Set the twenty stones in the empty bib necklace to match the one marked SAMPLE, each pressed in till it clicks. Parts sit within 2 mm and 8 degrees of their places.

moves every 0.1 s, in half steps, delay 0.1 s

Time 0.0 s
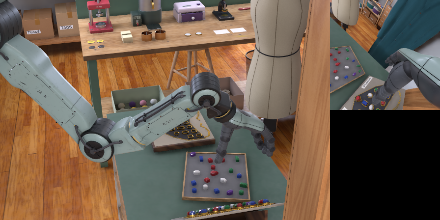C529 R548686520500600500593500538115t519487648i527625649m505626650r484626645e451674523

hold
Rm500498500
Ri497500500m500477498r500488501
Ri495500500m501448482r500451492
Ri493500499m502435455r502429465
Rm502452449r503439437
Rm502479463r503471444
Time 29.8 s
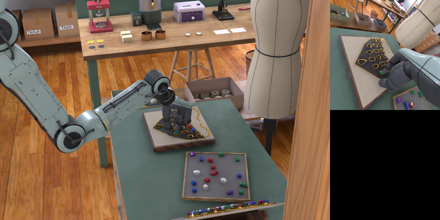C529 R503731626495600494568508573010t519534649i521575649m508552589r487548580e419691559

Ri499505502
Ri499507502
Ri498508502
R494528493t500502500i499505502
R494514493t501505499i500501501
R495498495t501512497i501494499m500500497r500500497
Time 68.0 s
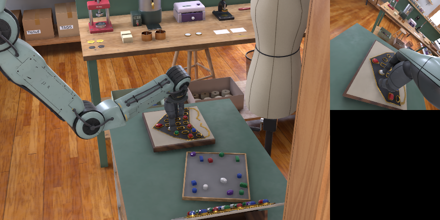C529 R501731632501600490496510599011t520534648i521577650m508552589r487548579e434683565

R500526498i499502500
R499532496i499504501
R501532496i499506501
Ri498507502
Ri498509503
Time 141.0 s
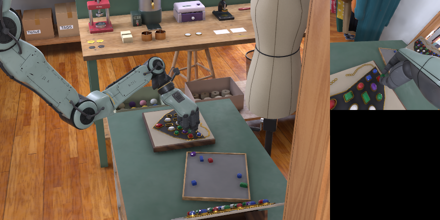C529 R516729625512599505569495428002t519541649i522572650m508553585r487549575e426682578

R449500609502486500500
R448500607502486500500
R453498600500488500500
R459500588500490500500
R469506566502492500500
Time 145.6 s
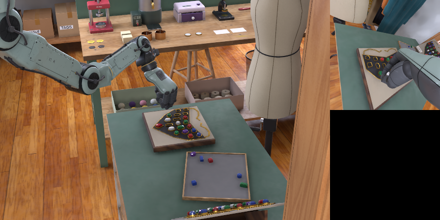C529 R495727664492600506579510439000t520551645i523565647m508551586r487549576e427665603

R538498419499520496500
R550500404499524494500m500501501
R552502397501526494500
R552502395500526492500
R550500396498526492500
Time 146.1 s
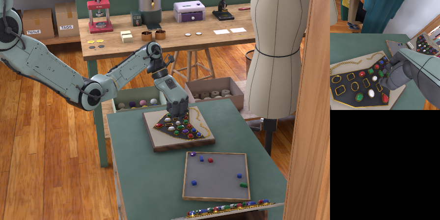C529 R507726640499600508565507424008t520537649i521575650m508552590r487549579e429673591

R550500398497526495500
R551502400496524493500
R552504397496524493500
R550506398496526493500
R551510400498526492500
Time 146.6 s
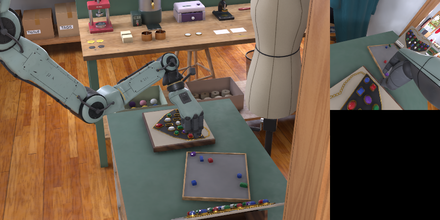C529 R522727611507600506545502411008t520537649i521575650m508553590r487549579e434677579

R545520411497522495500
R539528422497518495500
R528528445497514495500
R515524466497510496500
R507512486
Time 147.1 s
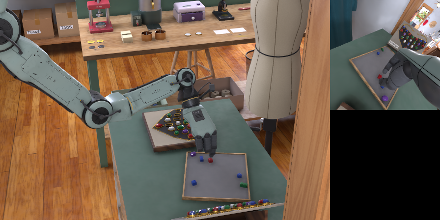C529 R533733590512599502529499404008t520537649i521575650m508553590r487549579e439677572

hold
R500500500
hold
R500502500
R500508500500502500500
R502516500500504500500
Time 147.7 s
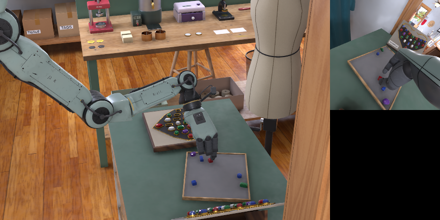C529 R533734589512599502528498404008t520537649i521575650m508553590r487549579e440677571

R502520502500504500500
R500520500
R500518500
R500514500
hold
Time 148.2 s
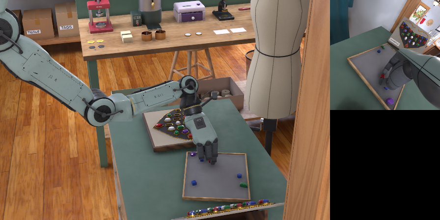C529 R534739589512599501525498403008t519537649i521575650m508553590r487549579e441676572

hold
hold
Rt500504500i500497500
Rt500505500i500496500
Ri500496500
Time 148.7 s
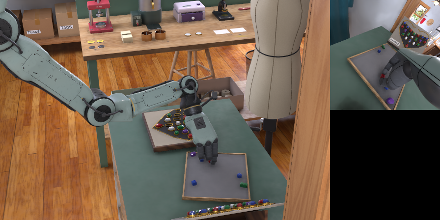C529 R534739589512599502526499403007t519538649i521574650m508553590r487549579e442676572

Rt500505499m500500499
Rt500505498i500497499m500500497r500500498
Rt501505499m500500496r500500497
R500502498m500500496r500500496
R500498498
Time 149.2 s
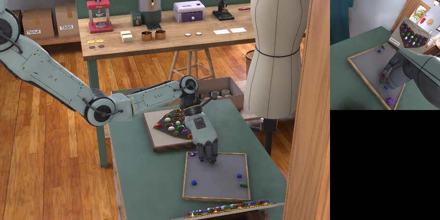C529 R534739590512599502525499403002t519541649i521571650m508553587r487549577e442676572

R500496498
R500492500t500503499m500500499
R500492500
R498494500
hold
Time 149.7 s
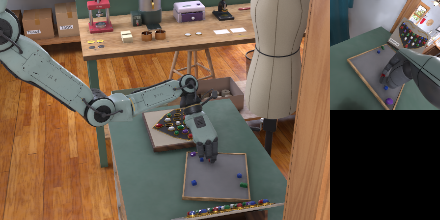C529 R534738589512599502526498403002t519541649i521572650m508553584r487549575e441676572

R500500500
hold
R500494500
R500482500
R497476513500492500500
R488478539500480500500
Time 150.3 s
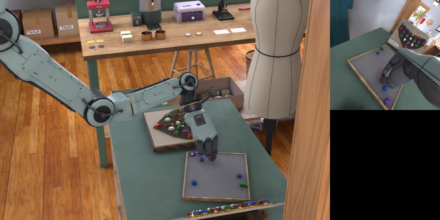C529 R534735590512599502526498404002t519541649i521572650m508553584r487549575e441676572

R477480568500468500500
R472474594500454500500
R469478606500446500500
R466488611500446500500
R466494611502446500500
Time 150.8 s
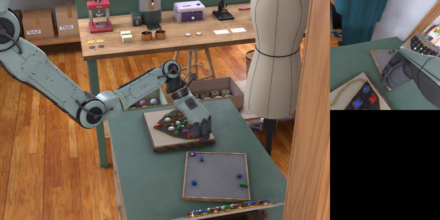C529 R526729613511599506561498421002t519541649i521572650m508553584r487549575e433680575

R466498611502444500500
R466500613502442500500
R467500615502444502500
R467500615502444502500
R468500613502444500500
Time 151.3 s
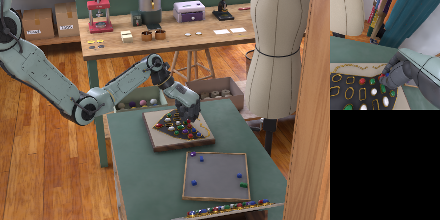C529 R517729644506599510593498463002t519541649i521572650m508553584r487549575e426680581

R469502608502446500500
R472500600502450500500
R478502580502460502500
R485508554504474501500
R492510530504484499500
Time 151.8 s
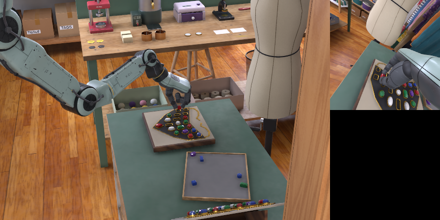C529 R509729670501599511600499507002t519541649i521572650m508553584r487549575e426676588

R496506511
R500500502
hold
hold
R502508500500502502500
R502516500500504502500
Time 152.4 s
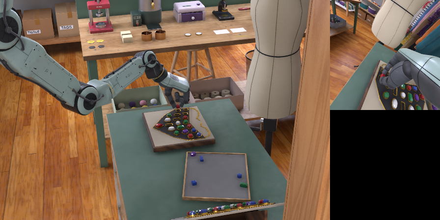C529 R508731673500599512599498512002t519541649i521572650m508553584r487549575e426676589

R500516500
R500510500
R500506500
R500504500
R500502500
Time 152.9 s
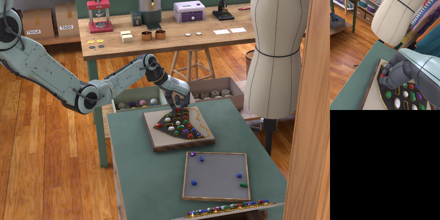C529 R508734673500599512599499510002t519541649i521572650m508553584r487549575e426675590

hold
hold
R500502500t500501500i500498500
Rt500499500i500499500
Ri500501500
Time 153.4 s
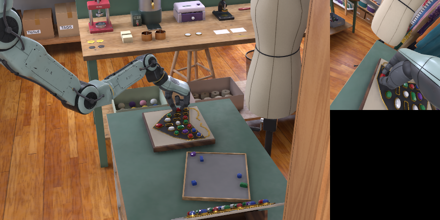C529 R508734673500599512599499510002t519541649i521572650m508553584r487549575e426675590

R500500500t500499500
R500494500t500499500i500502500
R500486500t500498500
R500480500t500495500i499505500m500500501
R496478499498500500500i499504500m500500502r500500502
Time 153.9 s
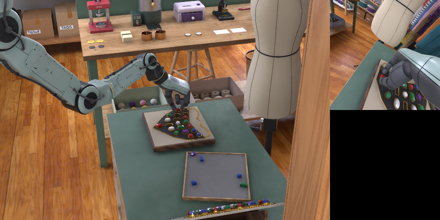C529 R508732673500599512599499510005t519539649i521574650m508553584r487549575e426675590

R483482497484500511500m500500503r500500503
R473488497473498520500m500500503r500500504
R482498500479498515500
R494510499m500500502
R500516498
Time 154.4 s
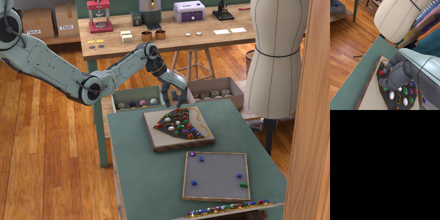C529 R504730672490600498599510510011t519535649i520577650m508553588r487549579e429670595

R500518498
R497526496i500501500
R498534498
R495534497i500503501
Ri499505502
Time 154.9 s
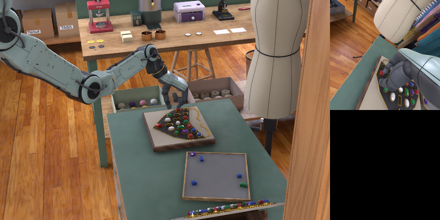C529 R505731672492600499599508510009t519535649i521574649m508553589r487549579e429670596

Ri499506502
Ri499507502
R493528497t500502500i499505502
R493514497i499504501
R493498497t501510498i500496499m500500499r500500499
R496484499t502520494i503483495m500500496r500500496
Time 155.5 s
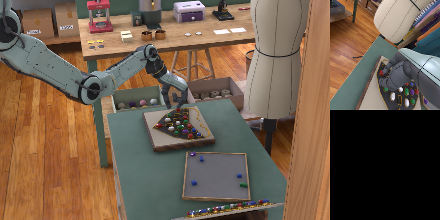C529 R504731672492600499599508510009t519536649i521576650m508553589r487549579e429670595

R501470494t503525491i504476492
R508472472502502500500t502517494i503484494m500500496r500500496
R515488442504502499500t499487504i498510504m500500503r500500504
R523498416504504499500i498511504m500500503
R530502398504506497500t499487503i498511503r500500504
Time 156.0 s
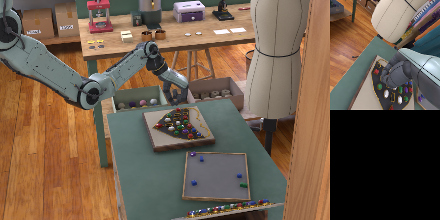C529 R505726666491600500599509509000t520550646i523565647m508553585r487549576e428674591

R530502390505506497500m500500502
R528502388505504497500t500498500
R528500388503504495500
R530502390503506495500
R530504390505506495500
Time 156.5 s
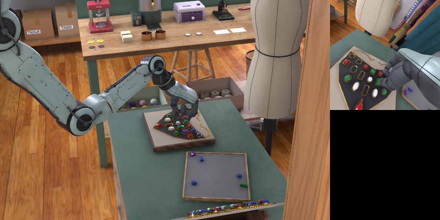C529 R513726636495600505600505505008t519537649i521576650m508553589r487549580e424686571

R531504392505506497500t500501500
R528506390504506497500
R529512392503506495500
R525520405503504495500
R522528420503504495500
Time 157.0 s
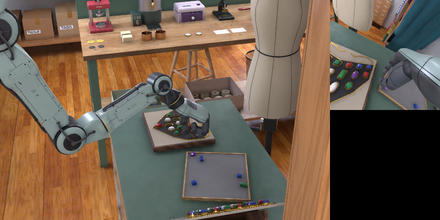C529 R522728606499599510600501500008t519537649i521576650m508553589r487549580e419691556

R517530441
R511524463502502498500
R505514483
hold
hold
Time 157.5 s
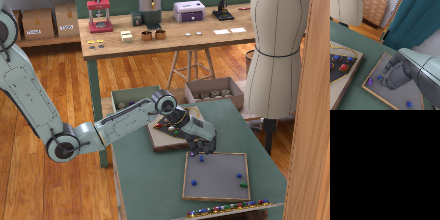C529 R526734592501599513600499498007t519538649i521576650m508553589r487549580e416693550

R500500500
R500502500
R500508500500504500500
R500516500500506500500
R500520500
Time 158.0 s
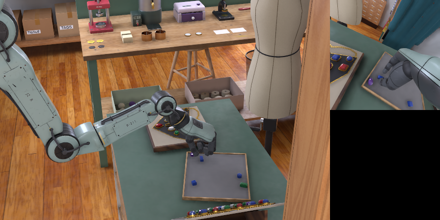C529 R526735592502599513600499496007t519538649i521576650m508553589r487549580e416693550

R500520500
R500516500
R500512500
R500506500
hold
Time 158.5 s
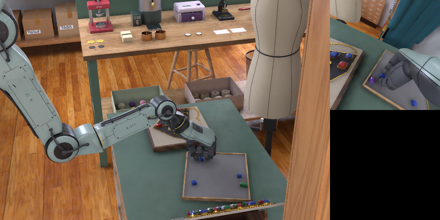C529 R526739592502599513600499495007t519538649i521576650m508553589r487549580e415693550

hold
Rt500501500
Rt500504500i500496500
hold
Rt500505500
Rt500502500i500499500
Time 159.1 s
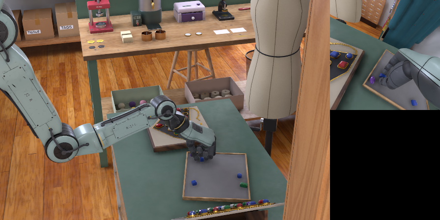C529 R526739592502599513600499495004t519540649i521572650m508553589r487549580e415693550

Rt500504499i500498499m500500498r500500498
Rm500500497r500500497
Rm500500496r500500497
Ri500499500r500500497
Rm500500498
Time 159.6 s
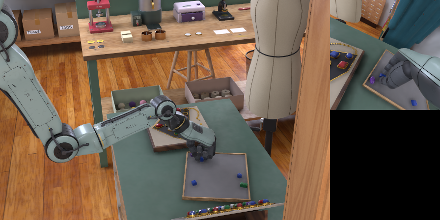C529 R526739592502599513600499495001t519542648i521571649m508553586r487549577e415693550

Ri500498500
R500500500m500500499
R500498500
R500494500
R500490500
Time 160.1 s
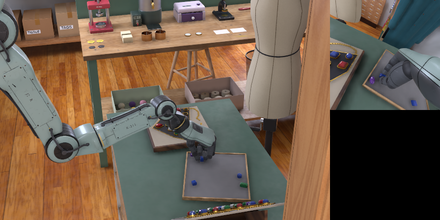C529 R526739592502599513600499495000t519542648i521570650m508553585r487549575e415693550

R500492500
hold
hold
R500488500
R499476504500498500500
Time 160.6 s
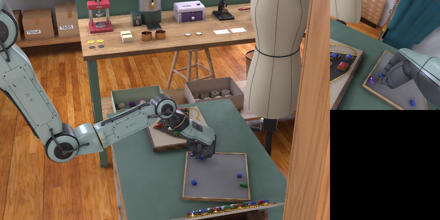C529 R526738592502599513600499495000t519542648i521570650m508553584r487549575e416693550

R490472520498482500500
R480474541498462500500
R470476563500442500500
R463478577502426500500
R460486584502420502500
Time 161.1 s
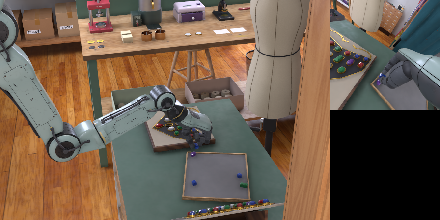C529 R521731603498599511596498529000t519542648i521570650m508553584r487549575e416693551

R460494584500420502500
R459496586500420502500
R459498586502420502500
R459500586502420502500
R458500584502422502500
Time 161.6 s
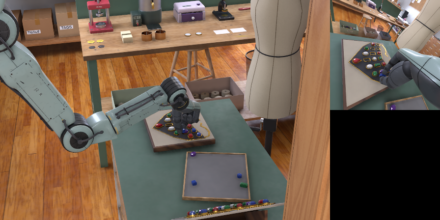C529 R509729626491599506549499587000t519542648i521570650m508553584r487549575e426689556

R459500580503428504500
R465500568500436502500
R474504552500450502500
R481510535502468502500t501502500
R489508517502484502500
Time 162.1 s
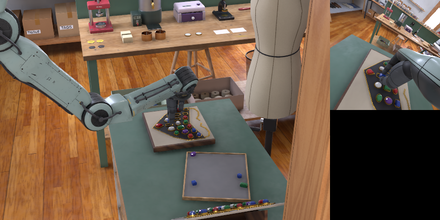C529 R500730644488599500492499600000t519542648i521570650m508553584r487549575e440678569

Ri500498500
Ri500497499
hold
R500502500t500503499
R502510500500496500500
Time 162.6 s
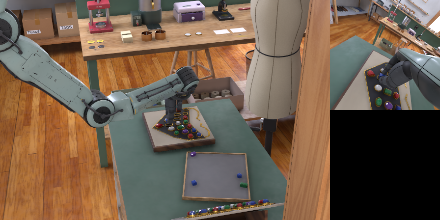C529 R499731645488599500488498599000t520542649i521570650m508553584r487549575e441676571

R502516500500492500500
R502514500500494500500
R500510500
R500506500
R498504500
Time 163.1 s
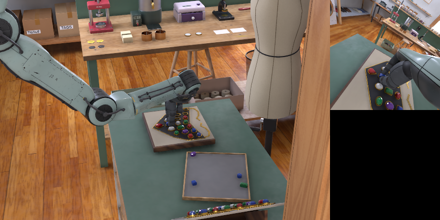C529 R499734645487599500484498599000t520543649i521570650m508553584r487549575e443675572

R500502500
hold
hold
hold
R500502500t500501500i500498500
Rt499500500i500499500
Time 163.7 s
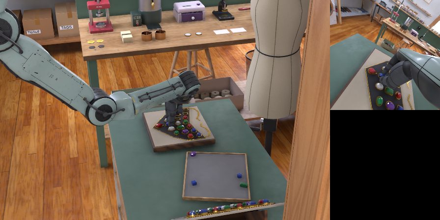C529 R499734645488599500484498599000t520543649i521570650m508553584r487549575e443675572

Rt500499500i500501500
R500500500t500499500
R500494500t500499500i500502500
R500488500t500498500
R500480500t500494500i499505500m500500501r500500501
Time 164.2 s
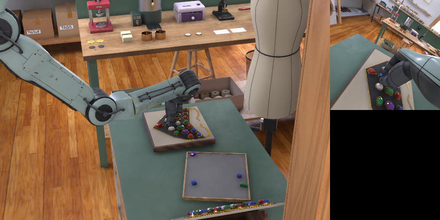C529 R499734645488599500484498599002t519541649i521571650m508553584r487549575e443675572

R499476496497498496500t500494500i499505500m500500502r500500503
R501482484489498484500i499505500m500500503
R500490471482498473500r500500503
R500500480488498480500m499500502
R500508492494498493500m499500502
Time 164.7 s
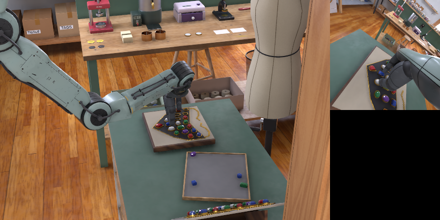C529 R500729641501600491483509598011t519535649i521577650m508553587r487549578e438678571

R502516500498500498500r500500501
R502520502
R500526498
R499532496i499504501
R501532496
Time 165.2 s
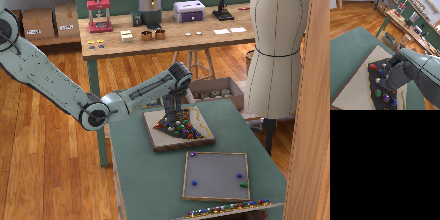C529 R500731641503600492483509598009t519535649i521574649m508553589r487549580e437679571

Ri499506502
Ri498507503
Ri498509503
R500528492i498510503
R500516492i498511503
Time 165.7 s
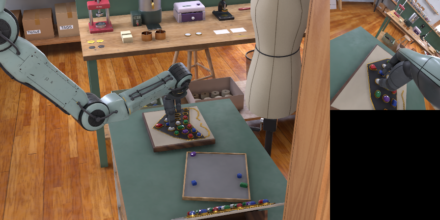C529 R500731642503600492483508598009t519535649i521573649m508553589r487549580e437679571

R501500494i498511503
R502484498i498510502
R501472504
R499476523i500498499
R500488541i501495499
